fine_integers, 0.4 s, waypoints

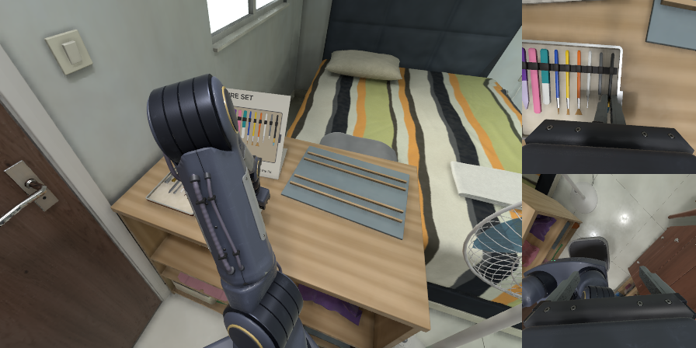R 240 -259 322, 0 0 -100, 0 -100 0, 110. L 167 537 24, 14 14 -98, 70 -72 0, 5. Base. Head 67 44. Camera 2 76 660, 28 66 -70, 92 -39 0
24001,-25934,32212,31414,-1,-20,11000,16694,53653,2374,-28307,-11461,-2819,515,0,0,0,11736,7733

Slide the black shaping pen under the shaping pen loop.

24002,-25930,32214,31420,-1,-41,11000,16670,53611,2314,-28300,-11459,-2838,2015,3,-1,0,11729,7735
